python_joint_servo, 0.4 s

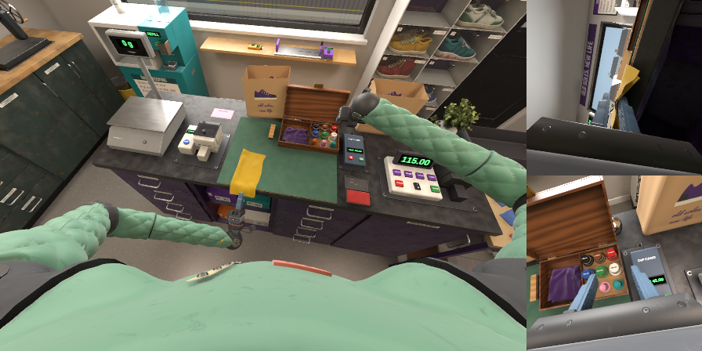R joints 40 57 -54 111 34 -73 -119, 791 -373 1075, 56 -11 -82, -20 -98 0, 59. L joints 35 35 -110 94 -94 -98 37, 520 98 880, 85 -19 50, 49 -10 -87, 17. Torso joints 936. Base. Head 0 58. Camera 131 -3 1680, 53 0 -85, 0 -100 0
right.servo_j([0.700, 0.999, -0.939, 1.944, 0.591, -1.267, -2.071])
right.gripper.move(0.059)
left.servo_j([0.605, 0.611, -1.914, 1.644, -1.638, -1.718, 0.638])
left.gripper.move(0.017)
torso.move(0.936)
base.move(0.000, 0.000, 0.000)
head.move(-0.002, 1.010)

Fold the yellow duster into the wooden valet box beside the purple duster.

left.servo_j([0.608, 0.610, -1.910, 1.640, -1.633, -1.711, 0.641])
left.gripper.move(0.009)
